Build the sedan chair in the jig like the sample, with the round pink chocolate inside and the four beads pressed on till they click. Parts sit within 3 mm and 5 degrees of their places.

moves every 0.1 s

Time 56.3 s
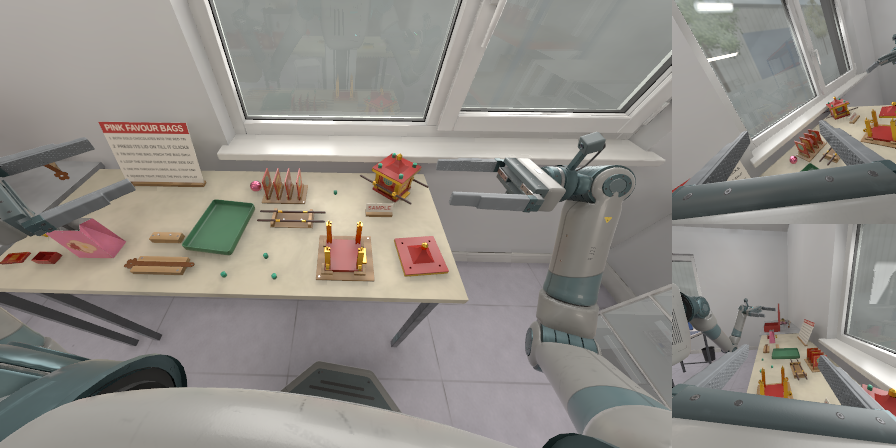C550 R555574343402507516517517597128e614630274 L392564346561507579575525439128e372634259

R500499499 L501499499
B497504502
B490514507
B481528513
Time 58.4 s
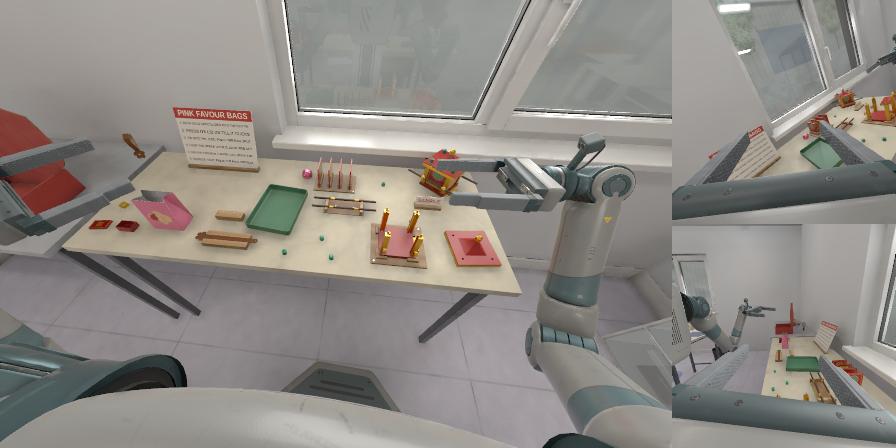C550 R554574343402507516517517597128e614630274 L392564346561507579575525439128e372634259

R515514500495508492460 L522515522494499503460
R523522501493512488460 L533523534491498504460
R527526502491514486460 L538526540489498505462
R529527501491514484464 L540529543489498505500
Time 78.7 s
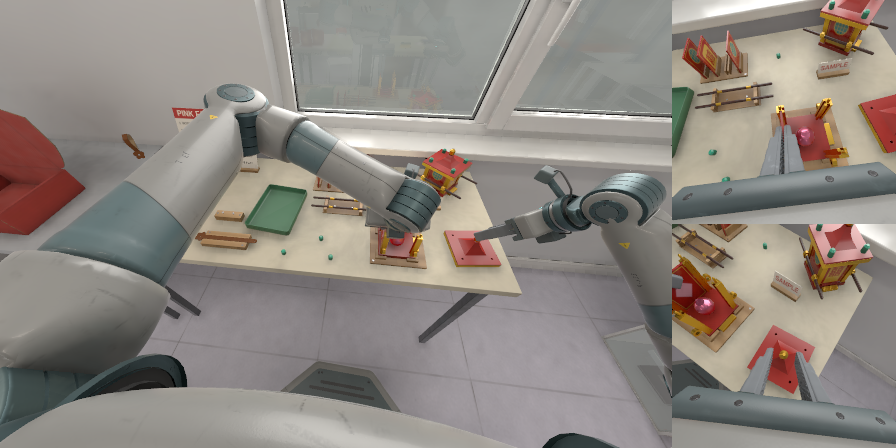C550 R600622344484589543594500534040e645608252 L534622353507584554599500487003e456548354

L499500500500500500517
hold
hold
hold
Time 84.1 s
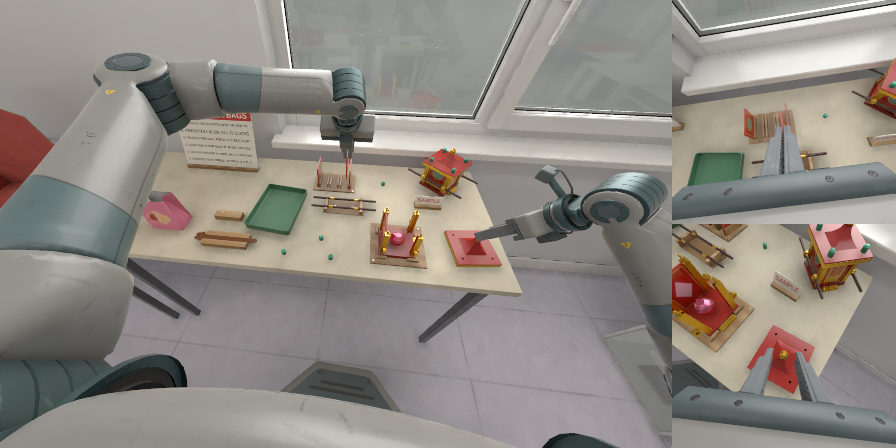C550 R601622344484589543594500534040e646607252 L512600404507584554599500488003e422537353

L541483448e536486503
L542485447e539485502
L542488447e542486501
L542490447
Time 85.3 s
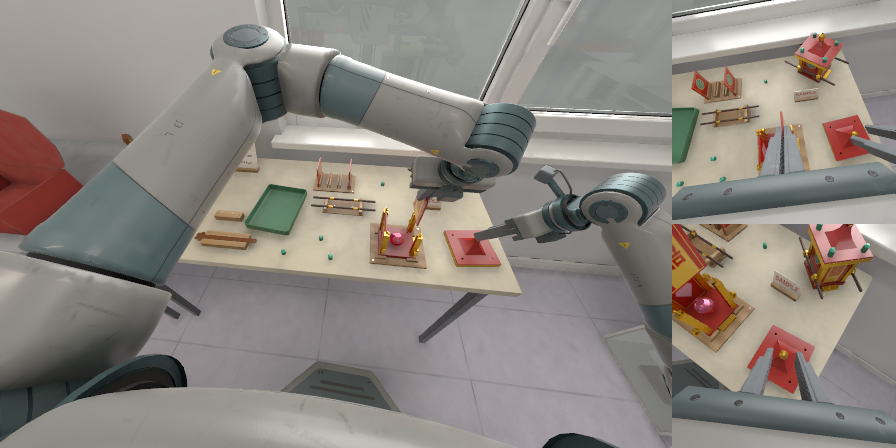C550 R600622344484589543594500534040e645608252 L553595352506584554599500488003e469528348

L508504488499501500500
hold
hold
hold
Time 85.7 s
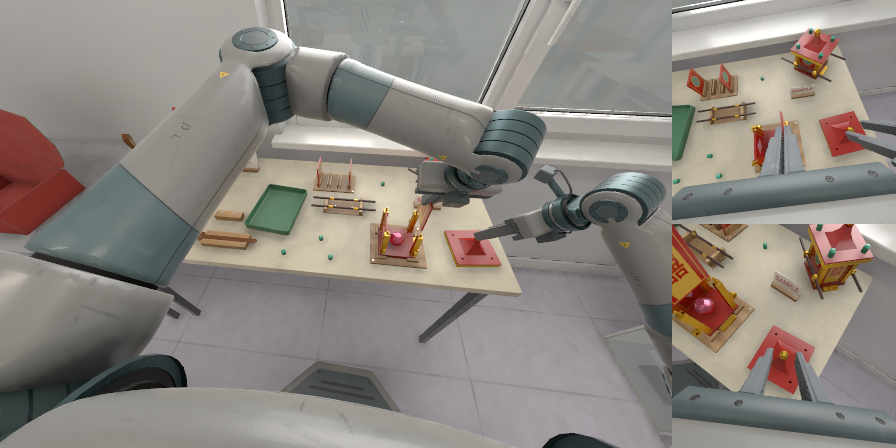C550 R600622344485589543594500534040e645608252 L555596350507585553599500487003e473529347

L500503499
L500507499
L499510499
L499511500
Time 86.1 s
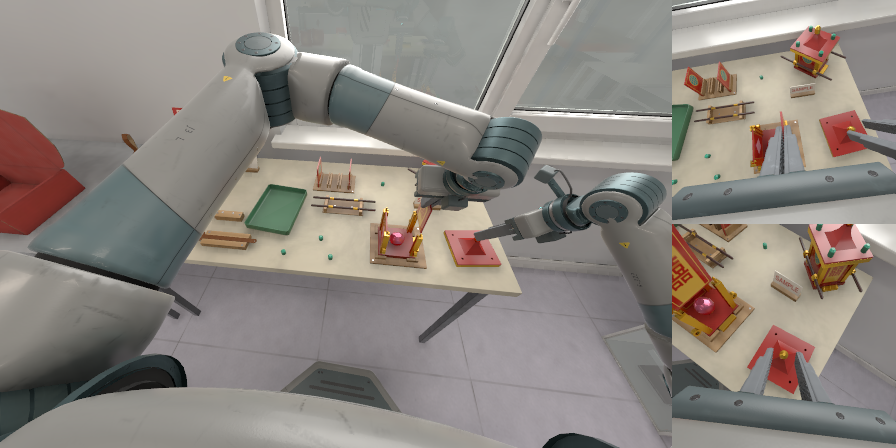C550 R600622344484589543594500534040e645608252 L555599350507585553599501487003e473530348

L499511499
L499511499
L499515499
L499520499
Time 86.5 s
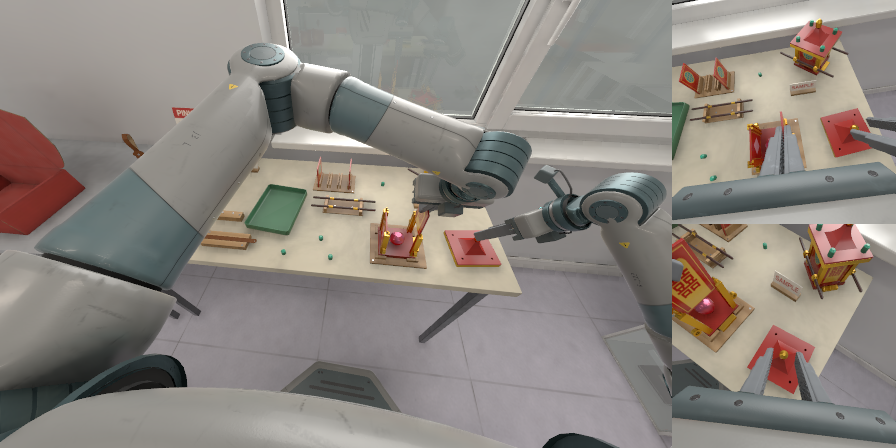C550 R600622344484589543594500534040e645608252 L555604350507585553599500487003e473533348

L499527499
L499531499
L499532499
L499531499
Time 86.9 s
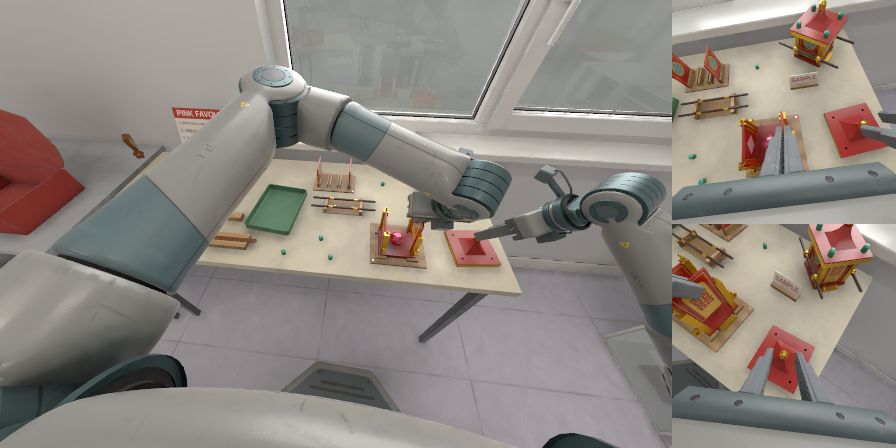C550 R600622344484589543594500534040e645608252 L555615350506585553599501487003e474540349

L499525499
L499519499
L499512499
L499508499
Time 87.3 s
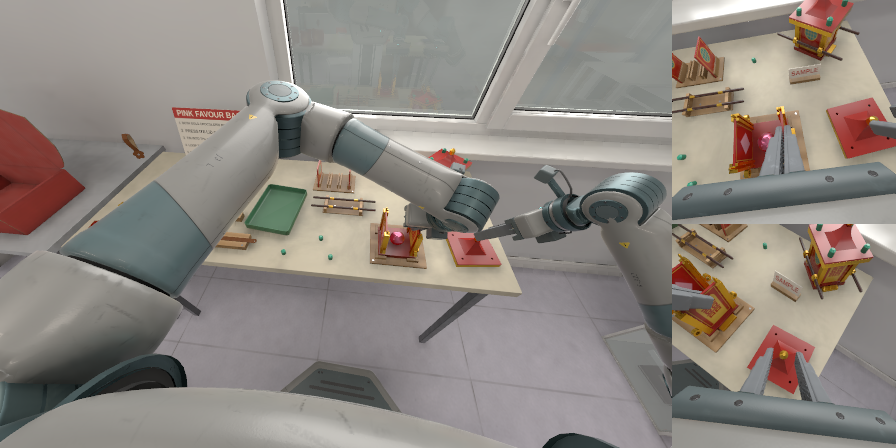C550 R600622344484589543594500534040e645608252 L555621350507585553599500487003e475545349

hold
hold
hold
hold
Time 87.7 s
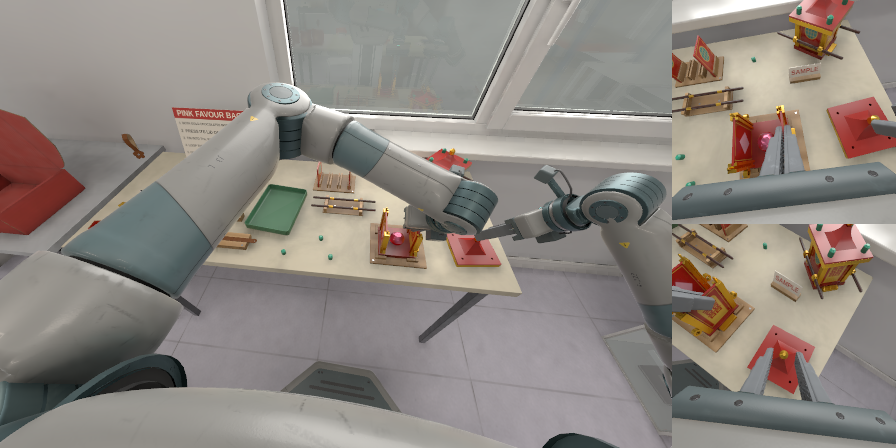C550 R600622344484589543594500534040e645608253 L555622350507585553599500487003e475546349

L499500500500500499517
hold
hold
hold
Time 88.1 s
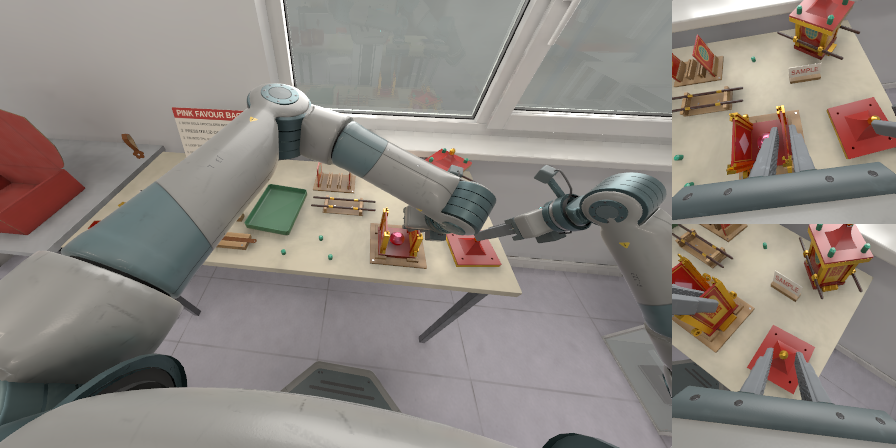C550 R600622344484589543594500534040e645608252 L555622350507585553599500487020e475547349

hold
hold
hold
hold
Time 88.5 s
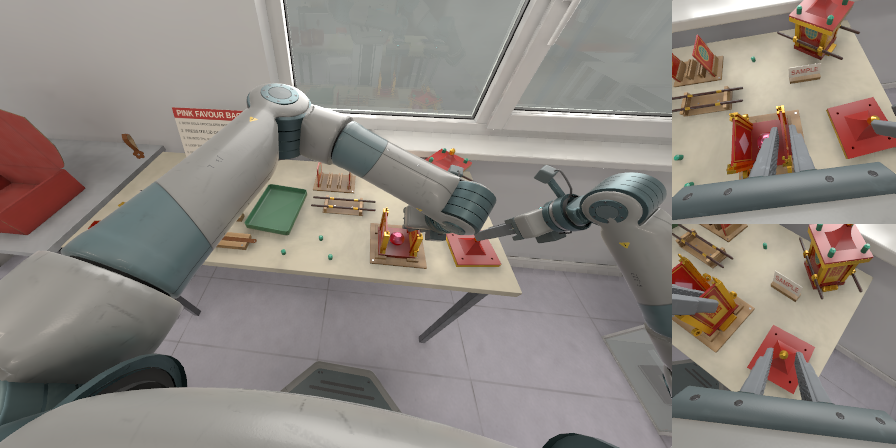C550 R600622344484589543594500534040e645608252 L555622350507585553599500487020e475547349

hold
L498487492
L497475486e502481498
L494462487e499473498
L490458496500500501503
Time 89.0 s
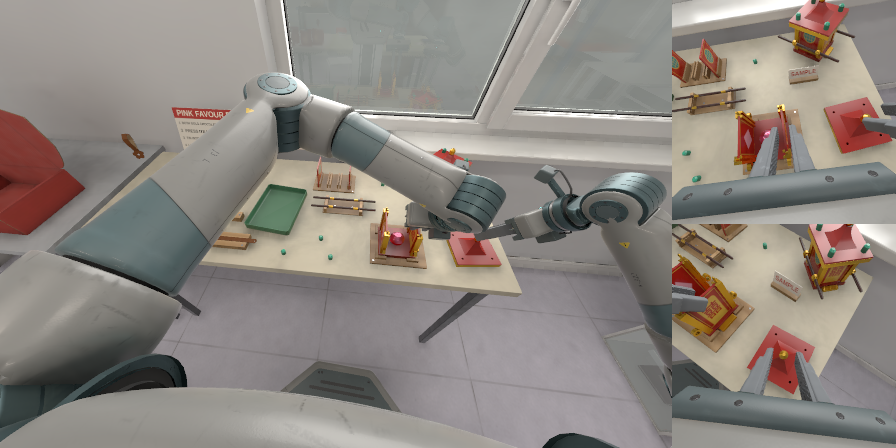C550 R600622344484589543594500534040e645608252 L554616347508584553599500487020e475541348

L482461515
L474468533
L468479547
L466487552
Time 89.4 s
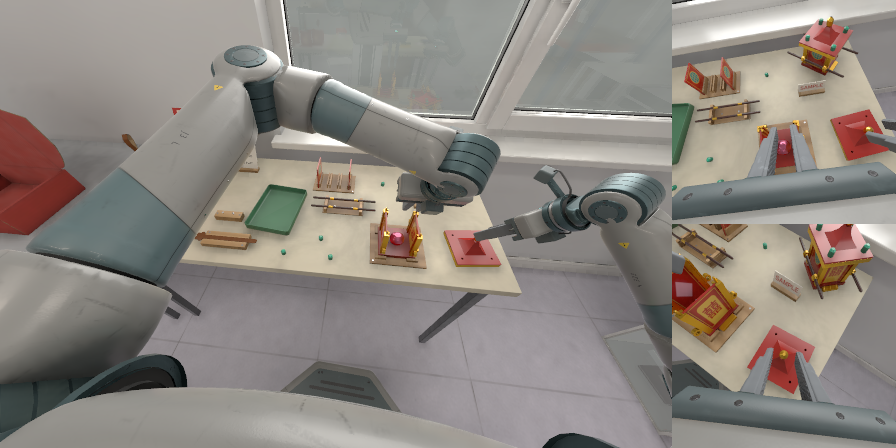C550 R600622344484589543594500534040e645608252 L547604356507585553599500487023e464534351

L467494554
L467498554
L468502555e459506505
L467505555501499499500e464505503
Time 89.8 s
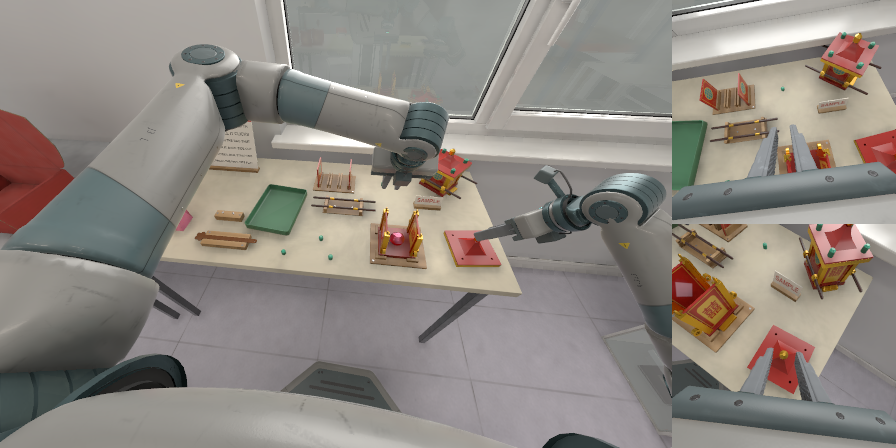C550 R600622344484589543594500534040e645608252 L538603373507585553599500487023e448535353

L467507555e466507502
L468509554
L469510554501500500500
L469512554
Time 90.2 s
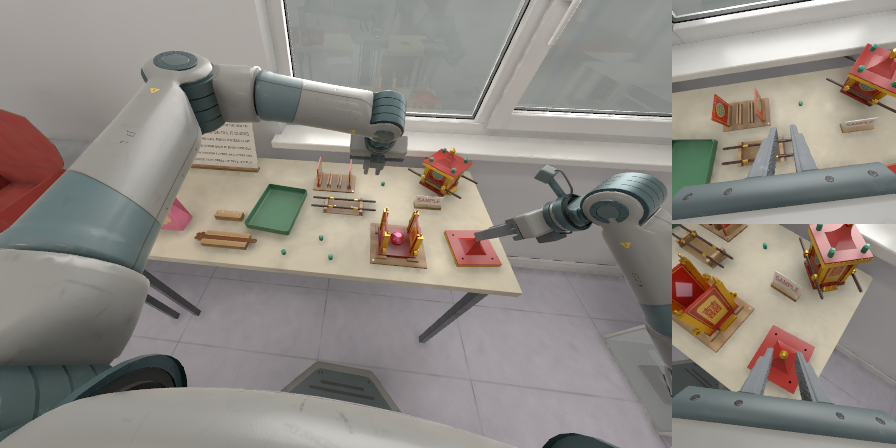C550 R600622344484589543594500534040e646607252 L526606395507585553599500488023e437537354

L469514554
L470516552
L475519546
L480519537
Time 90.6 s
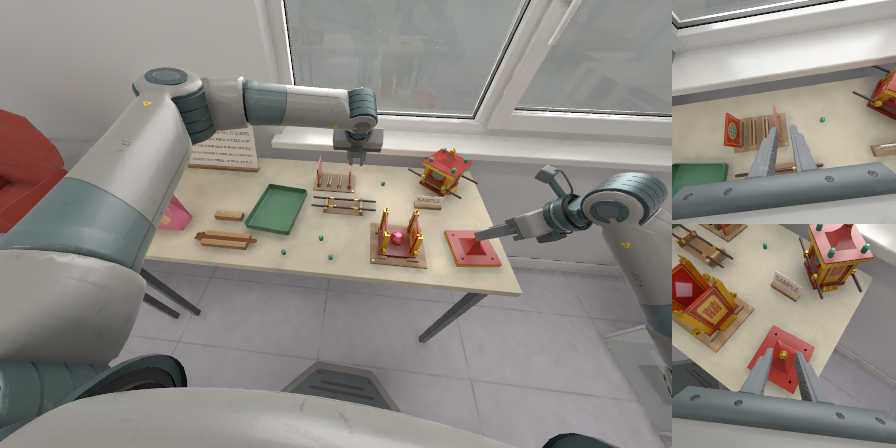C550 R600622344485589543594500534040e646607252 L516612414506585553599500488023e431543354

L488514522
hold
hold
hold
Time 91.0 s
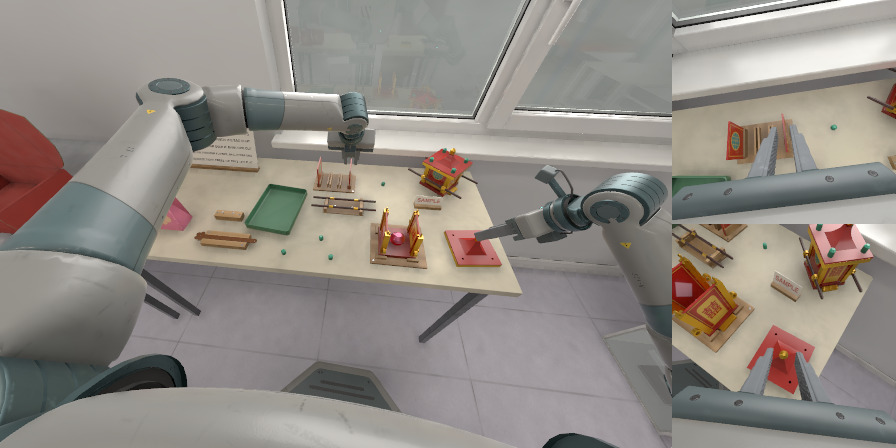C550 R601622344484589543594500534040e646607252 L513616420507584553599500487023e430546354

L499509502e502504500
L500519505
L500525506
L500522505
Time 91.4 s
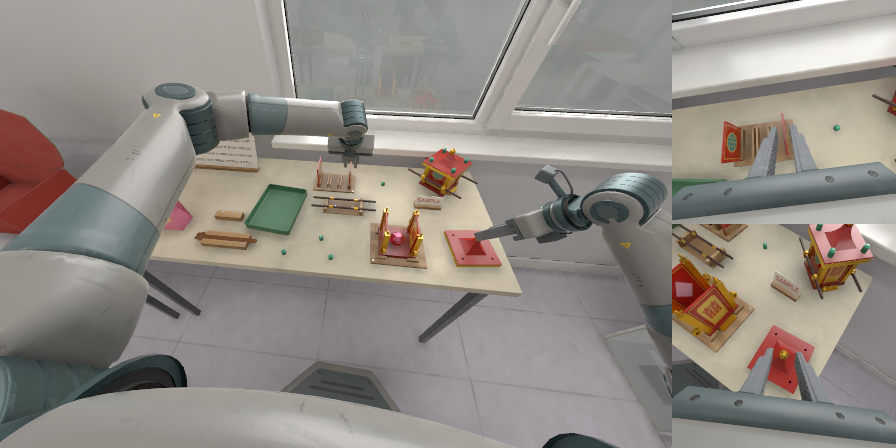C550 R601622344485589543594500534040e646607252 L514621421506584553599500488023e431548355

L500514503
hold
hold
hold
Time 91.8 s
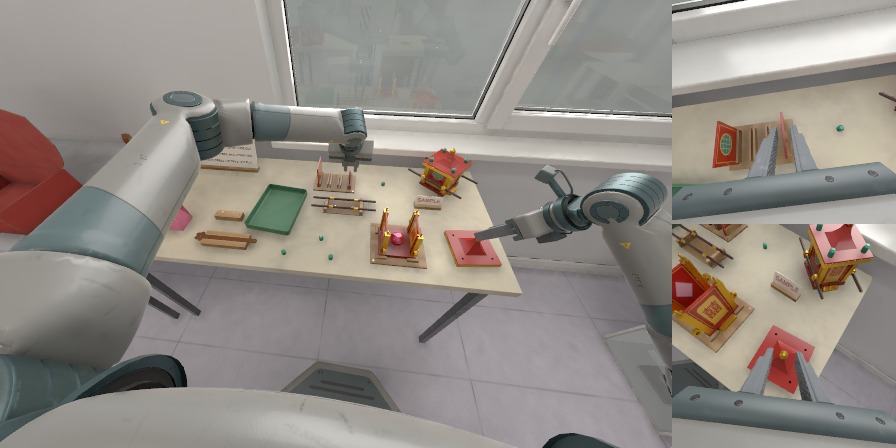C550 R600622344484589543594500534040e646607252 L514625422507584554599500488023e432551355

L499499499500500500477
hold
hold
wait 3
L499485499501501500500
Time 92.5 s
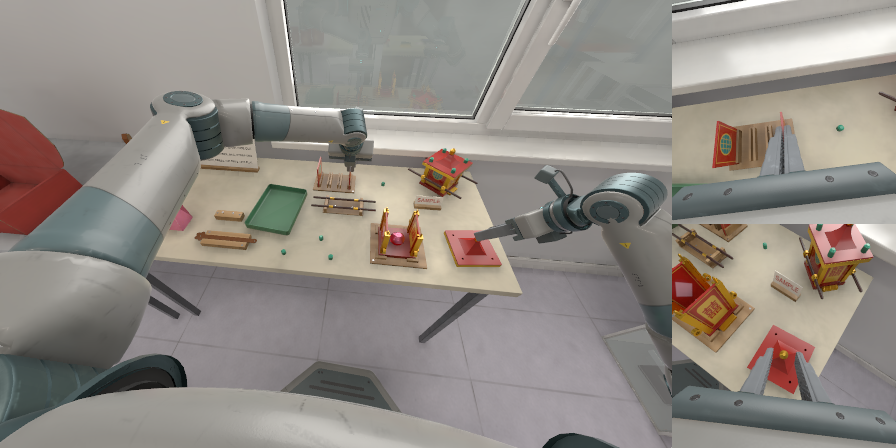C550 R600622344484589543594500534040e646607252 L514625422506584554599500487003e432551355

L500471496501503500500
L505463486500509499500
L510467474499516500500
L514472465500521500500
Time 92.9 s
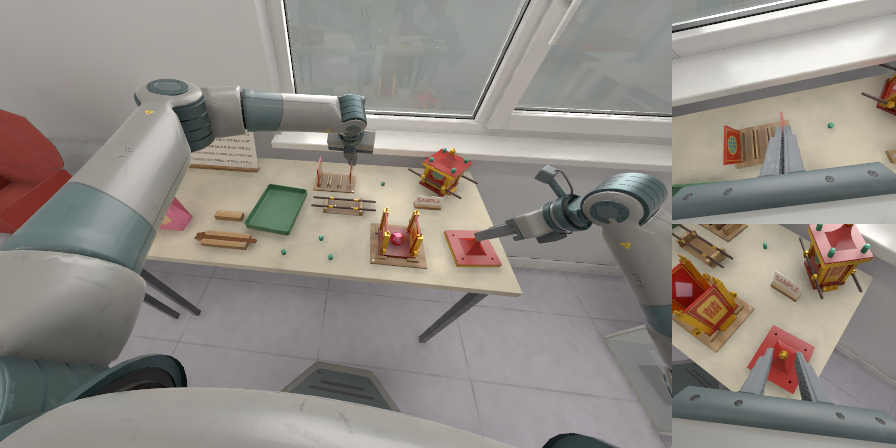C550 R600622344484589543594500534040e646607252 L515615418512584553598500478003e428545354

L516476461500524500500e481483496
L517478458500524500500e483485496
L518479457499524500500
L518481456499524500500
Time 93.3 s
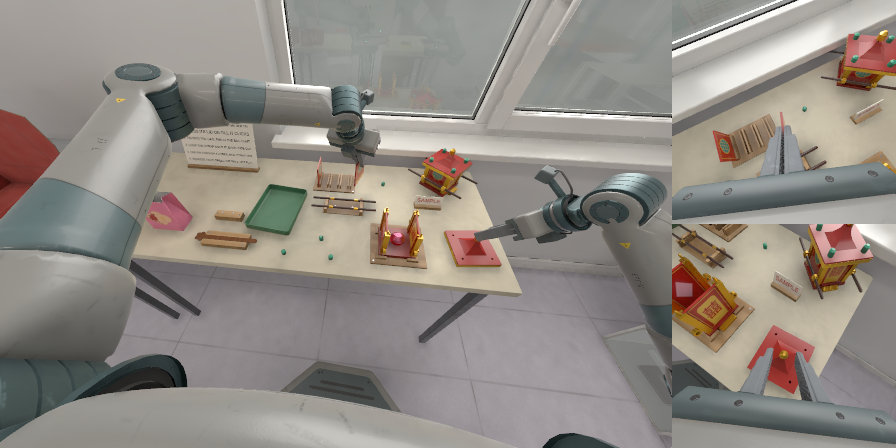C550 R601622344484589543594500534040e646608252 L521608404526584548588501452003e422540353

L518481456499524500500
L517483454499524500500
L517483454499524499500
L516484454500524499500e492491497
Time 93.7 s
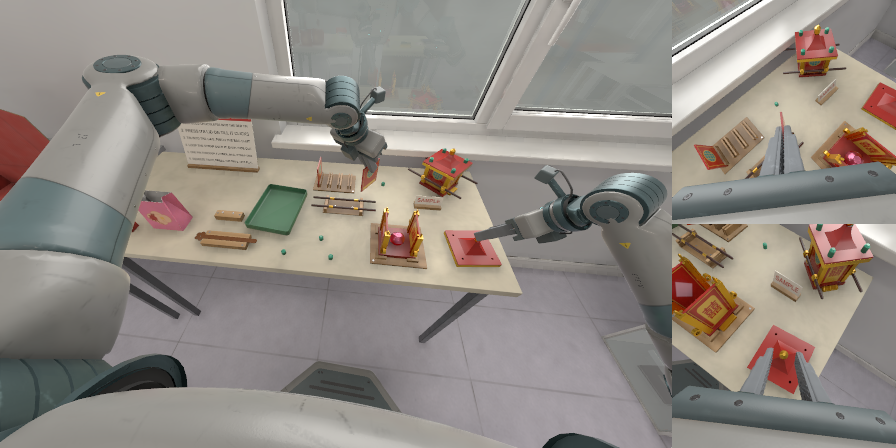C550 R601622344484589543594500534040e646608252 L528601389538584538570501429003e418537352

L517484454500525500500e496492498
L517485453500525500500e499494499
L517486452499524500500e502497500
L516487452499524500500e503496500
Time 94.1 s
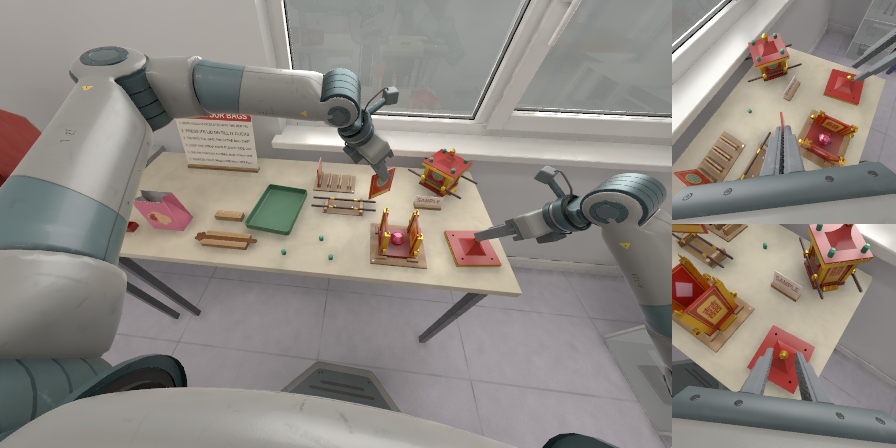C550 R601622344484589543594500534040e646608252 L534597373548584525546501411003e417535351

L516488452499524500500
L516489452500524500500
L516491451500524500500
L515495451500524500500
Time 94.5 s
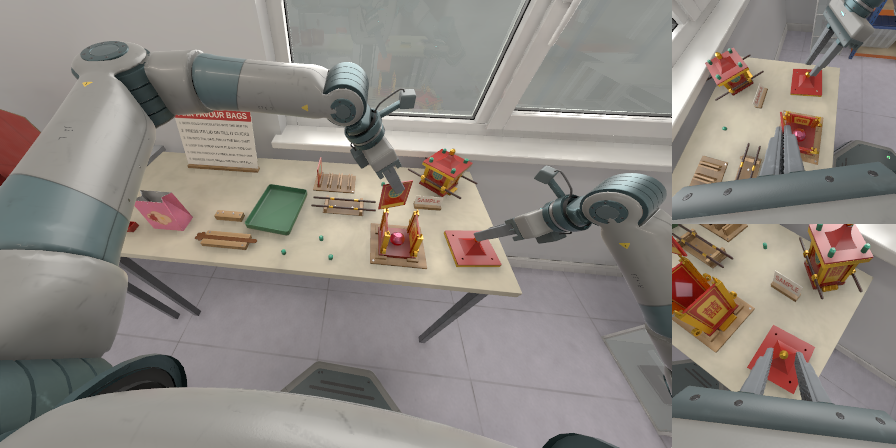C550 R601622344484589543594500534040e646608252 L539593356553584511519501402003e419533352

L515499452499524500500
L512507459499522500500
L509512468499519499500e510514504
L505511481499512499500
